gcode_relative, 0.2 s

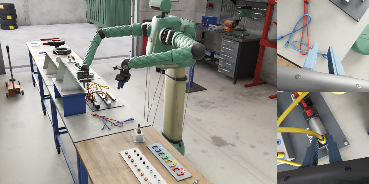R 764 -179 880, 16 62 -77, 97 -26 0, 19. L 656 417 1095, 12 -31 -94, -93 -36 0, 21. Base. Camera 1396 2230 1866, -41 -83 -38, -90 43 2

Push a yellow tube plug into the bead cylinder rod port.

T1 G91 G1 X0.0 Y1.2 Z2.1 A0.0 B0.0 C0.0 S26.3
